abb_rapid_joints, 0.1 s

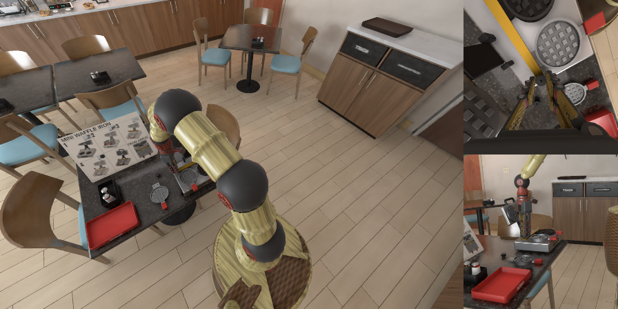R joints 1 26 35 82 1 36 -50, 634 -6 869, 1 1 -100, -75 66 0, 25. Torso joints 250. Camera 33 139 1732, 41 -42 -81, -71 -70 1
MoveAbsJ [0.9,25.7,35.1,82.2,0.8,36.2,-50.5], vmax, fine, tool0;
g_MoveTo 24.6;
Set_torso [250.0];

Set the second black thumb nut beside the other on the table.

MoveAbsJ [0.8,25.2,35.2,82.5,0.7,36.1,-77.3], vmax, fine, tool0;
g_MoveTo 16.8;
